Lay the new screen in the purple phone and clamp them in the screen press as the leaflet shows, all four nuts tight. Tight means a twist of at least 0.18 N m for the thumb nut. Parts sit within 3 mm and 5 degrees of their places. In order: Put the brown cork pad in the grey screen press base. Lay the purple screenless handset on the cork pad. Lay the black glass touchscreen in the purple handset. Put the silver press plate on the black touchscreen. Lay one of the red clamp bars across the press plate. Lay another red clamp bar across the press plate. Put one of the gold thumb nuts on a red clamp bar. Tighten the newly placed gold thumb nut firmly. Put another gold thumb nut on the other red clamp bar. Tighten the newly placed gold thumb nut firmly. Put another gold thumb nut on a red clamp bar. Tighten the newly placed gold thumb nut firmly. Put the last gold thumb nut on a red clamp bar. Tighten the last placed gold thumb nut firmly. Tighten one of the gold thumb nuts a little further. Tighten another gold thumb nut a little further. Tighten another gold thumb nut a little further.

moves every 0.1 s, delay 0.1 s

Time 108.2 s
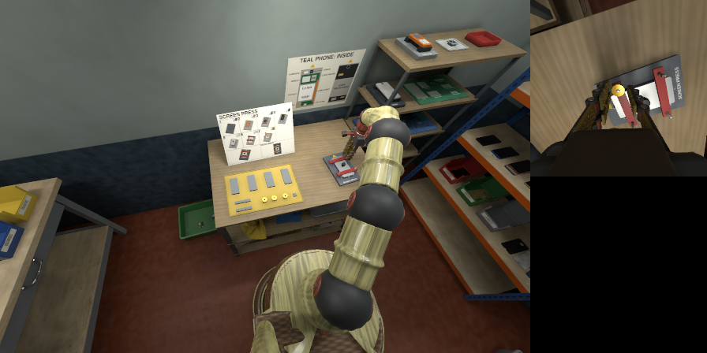C557 R623720432500600499511499401034e588598348

R500498499500441500500
R500498498500441500500
R499498499500440500500
R499497499500440500500
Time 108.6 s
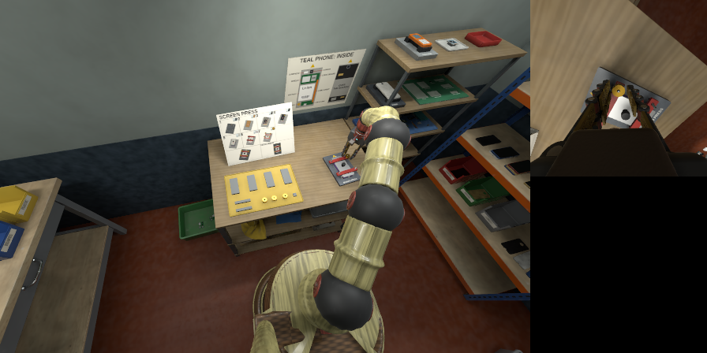C557 R623721432500600499580499441034e589599348

R499498499500441500500
R499498499500441500500
R499498499500441500500
R499498499500440500500
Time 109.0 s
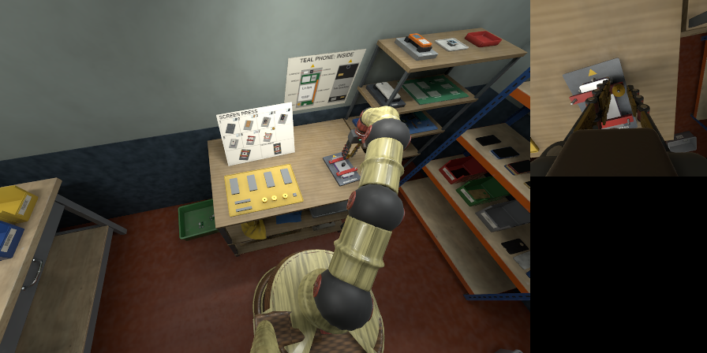C557 R623720432500600499598500519034e589599348

R499498499500440500500
R499498499501440500500
R499497499501441500500
R499498499500441500500
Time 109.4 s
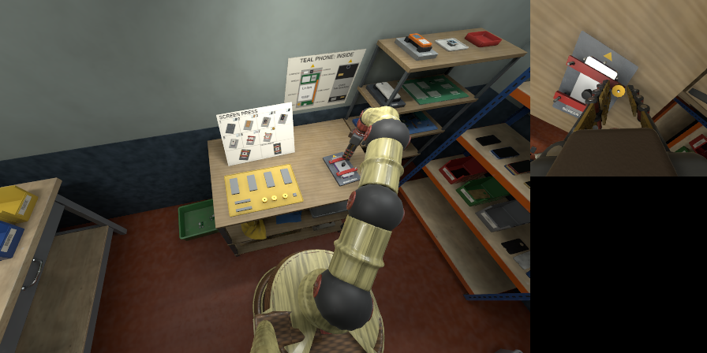C557 R623720432500600499553501585034e589599348

R498498499500441499500
R498498499500440500500
R498497499501440500500
R499498498500441500500
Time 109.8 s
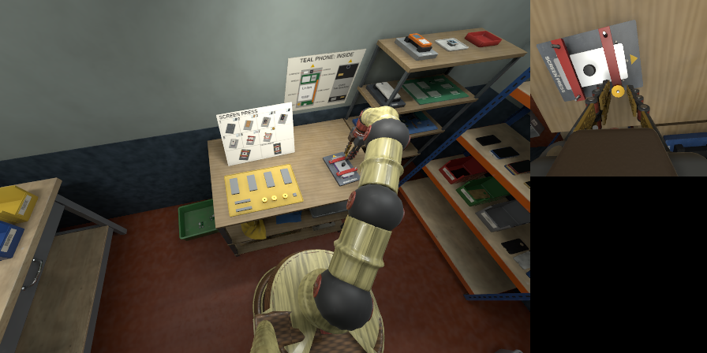C557 R623720433500600499474501596034e588599348

R499498498500449500500
R499498498500470500500
hold
hold
